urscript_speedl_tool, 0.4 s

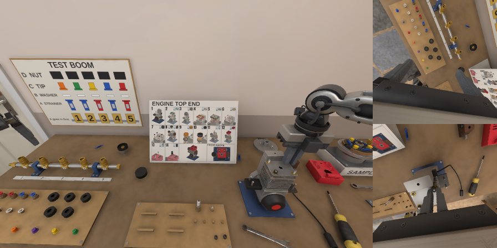R 326 344 310, 0 100 0, 100 0 -9, 9. L -415 231 221, -15 96 25, 63 -10 77, 110. Base. Camera 542, 0 55 83, 100 0 0

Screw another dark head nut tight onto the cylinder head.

speedl(in_tool([0.000, -0.005, 0.000, 0.00, 0.00, 1.02]), a=5) # right
rq_move(254) # right
speedl(in_tool([0.000, 0.000, 0.000, 0.00, 0.00, 0.00]), a=5) # left
rq_move(0) # left
set_base([0.000, 0.000, 0.000])
